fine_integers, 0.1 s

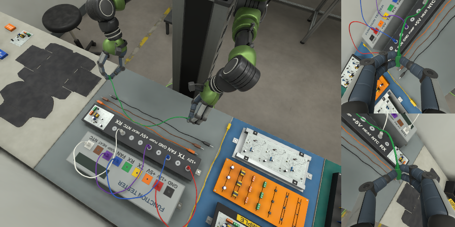R 338 -196 203, 70 0 -72, 56 -63 54, 5, tips 0 -10 143, 12 12 146, -12 12 146. L 351 180 201, 62 -19 -76, -71 -53 -46, 5, tips 0 11 143, 12 -11 146, -12 -11 146. Base. Camera 612 238 796, -37 -21 -91, -47 88 -1
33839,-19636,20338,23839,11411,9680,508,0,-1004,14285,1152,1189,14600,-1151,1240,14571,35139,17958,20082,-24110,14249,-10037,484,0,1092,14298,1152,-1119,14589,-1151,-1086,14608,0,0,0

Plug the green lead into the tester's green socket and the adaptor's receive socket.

35338,-18232,23136,23937,8913,11587,0,0,2066,12354,1152,-1607,13102,-1151,-1389,13217,37408,15827,22880,-24502,12618,-12484,0,0,-1971,12308,1151,1622,13073,-1151,1642,13077,-5,-6,0
